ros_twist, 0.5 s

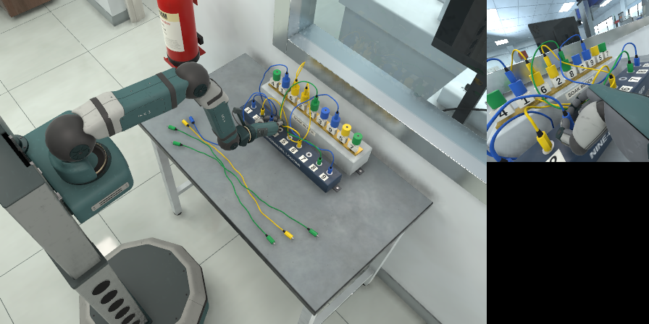R 723 -49 862, 75 48 -45, 55 -84 2, 2, tips 20 35 105, 19 58 108, 6 45 63. Base. Camera -70 -766 2125, 38 42 -82, 73 -68 -1

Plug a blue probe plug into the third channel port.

twist: {linear: {x: -0.001, y: -0.001, z: -0.010}, angular: {x: 0.00, y: 0.00, z: 0.00}}
gripper: {position: 0.000}
thumb: {thumb_x: 0.000, thumb_y: 0.000, thumb_z: 0.000}
index: {index_x: 0.000, index_y: 0.000, index_z: 0.000}
middle: {middle_x: 0.000, middle_y: 0.000, middle_z: 0.000}
cmd_vel: {linear: {x: 0.000, y: 0.000}, angular: {z: 0.000}}
